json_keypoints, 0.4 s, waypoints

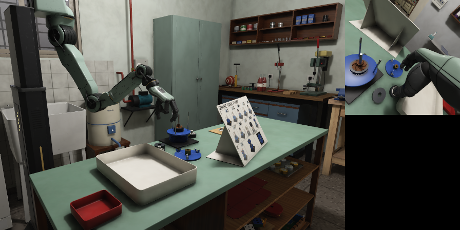R 391 -520 182, 0 0 -100, 27 -96 0, 69, tips 19 12 149, 31 100 150, 8 100 150, -13 49 79. Base. Camera -359 -1410 457, 65 73 -22, 75 -67 0
{"arm": {"points": [390.5, -519.6, 302.0, 378.3, -476.8, 181.9, 402.8, -562.9, 182.1], "thumb": [19.3, 11.8, 148.9], "index": [30.9, 100.5, 150.0], "middle": [8.1, 100.2, 150.1], "ring": [-13.3, 48.8, 79.2]}, "base": [0.0, 0.0, 0.000]}

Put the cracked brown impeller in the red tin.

{"arm": {"points": [469.7, -493.9, 339.7, 453.4, -452.1, 219.7, 487.0, -535.3, 219.7], "thumb": [19.0, 12.0, 148.9], "index": [30.2, 99.9, 150.6], "middle": [8.0, 100.2, 150.2], "ring": [-13.3, 48.8, 79.3]}, "base": [-0.1, 0.0, -0.001]}
